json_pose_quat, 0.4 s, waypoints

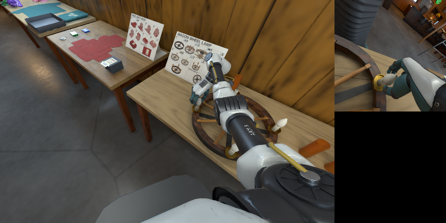R 515 -385 913, 1 0 -100, -12 99 0, 37, tips 15 21 124, 24 72 125, 6 73 125, -10 41 66, -22 39 60. Base. Camera 69 -30 1503, 58 -21 -78, -34 -94 0
{"arm": {"position": [0.515, -0.385, 0.913], "rotation": [0.003, -0.062, 0.998, -0.001], "gripper": 0.037, "thumb": [0.015, 0.021, 0.124], "index": [0.024, 0.072, 0.125], "middle": [0.006, 0.073, 0.125], "ring": [-0.010, 0.041, 0.066], "little": [-0.022, 0.039, 0.060]}, "base": [0.000, 0.000, 0.000]}

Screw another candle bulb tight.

{"arm": {"position": [0.514, -0.385, 0.913], "rotation": [0.002, -0.056, 0.998, 0.001], "gripper": 0.035, "thumb": [0.015, 0.023, 0.124], "index": [0.024, 0.069, 0.125], "middle": [0.006, 0.070, 0.125], "ring": [-0.010, 0.040, 0.066], "little": [-0.021, 0.039, 0.060]}}
